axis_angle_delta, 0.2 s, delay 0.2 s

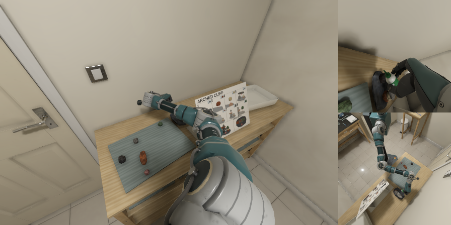R 474 -648 124, -31 -36 -88, 35 -90 25, 25, tips 16 25 124, 24 65 126, 6 65 125, -10 43 56, -22 42 51. Base. Head -57 41. Camera 99 -77 672, 40 -63 -66, -84 -54 0

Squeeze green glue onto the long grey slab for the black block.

position: 4.1 5.8 -0.4; rotation: 0.36 -0.93 -0.01 27.1; gripper: 1.0; thumb: 0.2 1.7 -0.4; index: -0.1 -0.9 -0.2; middle: 0.0 -0.6 -0.2; ring: 0.0 -0.1 0.0; little: 0.1 0.0 0.0
base: 0.0 0.0 0.0
head: 0.1 0.0
